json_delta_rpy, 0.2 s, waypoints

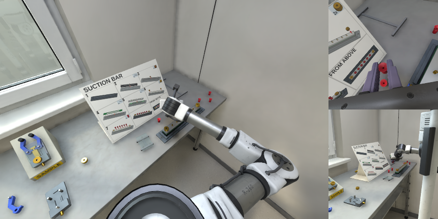R 777 -136 93, 75 -16 -64, -21 -98 0, 16. Base. Head -9 46. Camera 250 -13 599, 69 -11 -72, -16 -99 0

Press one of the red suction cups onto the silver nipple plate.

{"arm": {"position": {"x": -10.5, "y": -34.6, "z": 1.0}, "rotation": {"roll": 0.0, "pitch": 0.0, "yaw": -7.5}, "grip": 0.00}, "base": {"forward": -0.1, "left": 0.1, "turn_left": 0.0}}
